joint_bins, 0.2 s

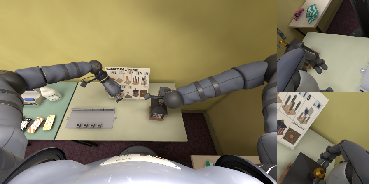R joints 90 34 -125 128 30 -77 117, 430 -121 206, 0 -1 -100, 100 -8 0, 30, tips 15 23 125, 24 67 125, 7 68 125, -10 41 60, -22 40 55. L joints 74 44 -100 88 119 -65 -94, 452 165 177, 0 -1 -100, 56 83 0, 39, tips 15 -20 124, 24 -74 126, 6 -74 125, -10 -40 66, -21 -39 59. Torso joints 786. Base. Camera 120 2 757, 55 2 -84, 4 -100 0

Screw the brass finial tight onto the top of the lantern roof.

128 159 127 126 113 197 43 74 128 128 128 128 128 128 128 128 128 128 129 127 127 129 128 128 128 128 128 128 129 128 104 128 128 128 128 128 128 128 128 128 128 128 128 128 128 128 129 128 128 128
